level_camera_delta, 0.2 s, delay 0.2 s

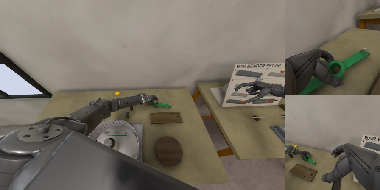R 493 368 293, -64 77 -2, -2 0 100, 63, tips 13 2 104, 20 77 106, 5 77 105, -8 34 56, -18 33 50. L 115 698 461, 42 90 -12, -28 0 -96, 60, tips 13 -3 105, 20 -76 105, 5 -75 105, -8 -34 56, -18 -33 50. Base. Head 21 52. Camera 724, 0 78 62, 100 0 0

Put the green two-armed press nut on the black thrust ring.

R500500500500500500499i500500500m500500500r500500500l500500500 L502507500500500500489t500496500i500508500m500508500r500499500l500500500 B500500500 E499500
